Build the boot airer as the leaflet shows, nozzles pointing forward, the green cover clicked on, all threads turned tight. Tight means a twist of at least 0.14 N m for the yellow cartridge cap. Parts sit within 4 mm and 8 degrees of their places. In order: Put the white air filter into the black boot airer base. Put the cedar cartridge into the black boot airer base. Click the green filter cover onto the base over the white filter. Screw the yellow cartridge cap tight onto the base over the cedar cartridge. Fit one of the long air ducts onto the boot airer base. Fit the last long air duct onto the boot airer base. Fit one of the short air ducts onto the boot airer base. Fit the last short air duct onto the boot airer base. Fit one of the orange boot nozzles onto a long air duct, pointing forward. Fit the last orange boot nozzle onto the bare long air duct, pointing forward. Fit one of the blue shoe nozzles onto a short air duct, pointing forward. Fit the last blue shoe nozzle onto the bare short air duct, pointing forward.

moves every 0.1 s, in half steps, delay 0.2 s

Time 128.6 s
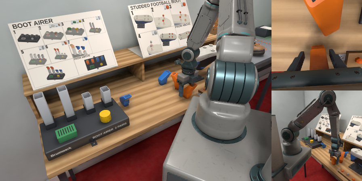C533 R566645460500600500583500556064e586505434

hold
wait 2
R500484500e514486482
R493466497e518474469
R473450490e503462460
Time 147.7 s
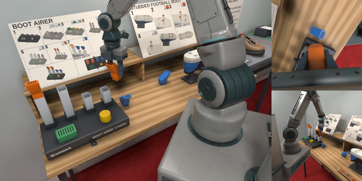C533 R475597438501600501590500456039e543486408

R431468467500460500500
R431468467500460500500
R430468465500460500500
R430468465498460500500
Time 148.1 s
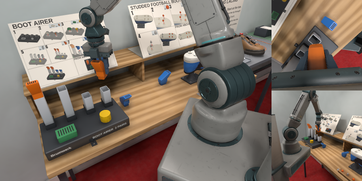C533 R461591431500600501598500480039e539488408

R430470465499458502500e437534511
R432470464500458502500e434538509
R433472466500460500500
R431474467500460500500
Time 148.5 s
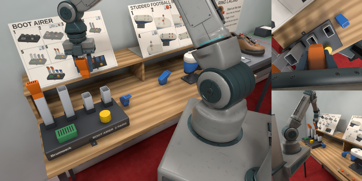C533 R446585424500600500600500509039e532491409

R430482465498460500500
R435492466500460502500
R446512471500466502500
R458528479500474500500
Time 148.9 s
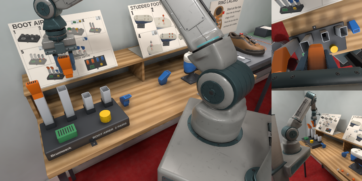C533 R430580416500600500592500540039e520498410

R477544489498486500500
R493550497
R504534501
R504512501500500502500
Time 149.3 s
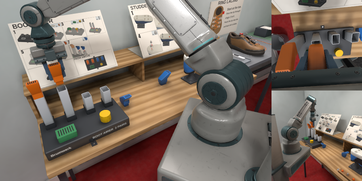C533 R423587413501600500586499550039e513503410

hold
hold
hold
hold
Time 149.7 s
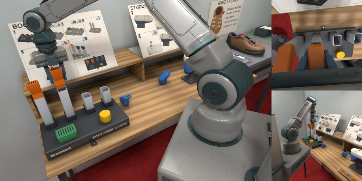C533 R423589413500600501586500551039e513504411

hold
R507500503
R509500502
hold
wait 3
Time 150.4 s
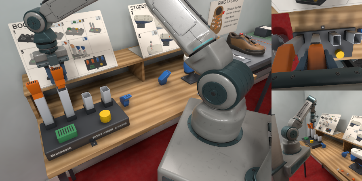C533 R424589413500600501586500550039e513504411

R502504501
R502508501498500500500
R502510501
R504510501
R504512501
R504512501e465530498
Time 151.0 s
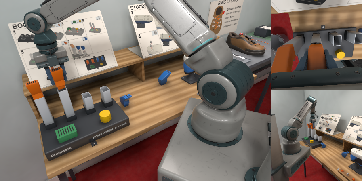C533 R423591413500600500586500550039e513505411

R504512501
R505510503
R504512501
R504512501
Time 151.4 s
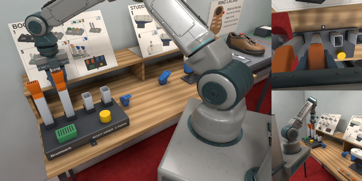C533 R424593413500600500586500550039e512506412

R504512501
R504512501
R504512501
R504512501
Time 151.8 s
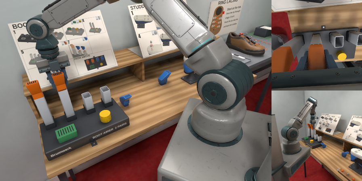C533 R424595413500600500586500550039e512507412

R504512501
R504502501
hold
hold
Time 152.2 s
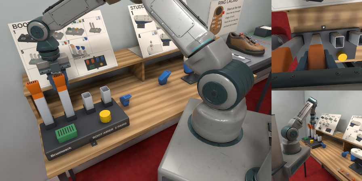C533 R424597413500600500586500550039e511507413

hold
hold
hold
R504500501500500500514
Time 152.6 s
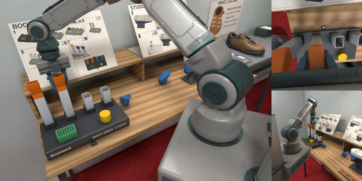C533 R424597413500600500586500550039e511507412

hold
R502500501498500500500
R501486506
R499464513
